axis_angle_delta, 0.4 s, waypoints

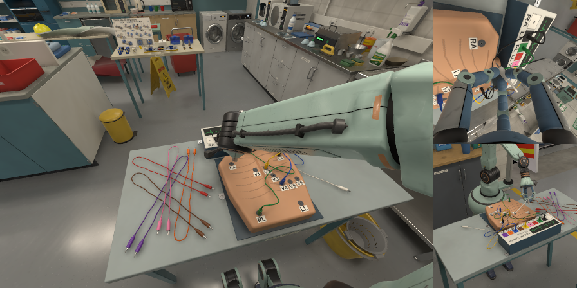R 433 34 168, 58 -24 -78, 73 -27 63, 11, tips 0 -20 147, 10 3 146, -11 0 145. Base. Head -13 46. Camera 56 192 587, 68 -16 -72, -22 -97 0

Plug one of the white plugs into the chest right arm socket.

position: -2.9 5.4 -2.5; rotation: -0.32 -0.67 -0.67 12.5; gripper: 0.0; thumb: 0.0 0.0 0.0; index: -1.5 -0.3 -0.8; middle: 1.5 0.0 -0.8
base: 0.0 0.0 0.0
head: 0.1 0.0
